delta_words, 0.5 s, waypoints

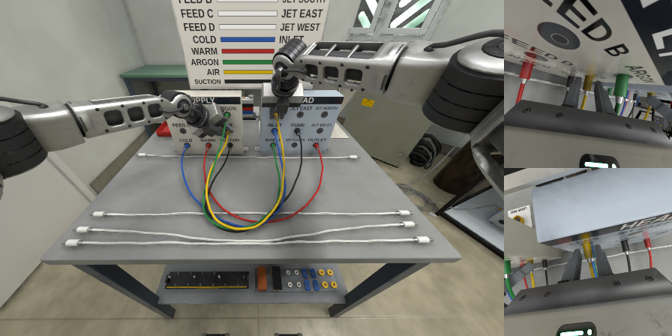R 83 228 547, 0 82 57, 100 0 0, 25. L -91 291 548, 48 67 56, 81 -59 0, 25. Base. Head 0 40. Camera 404, 0 64 76, 100 0 0

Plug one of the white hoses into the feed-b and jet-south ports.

R right 31 up 26 near 59 cw 9 L left 51 up 34 near 61 ccw 11 tipleft 3 B500500500
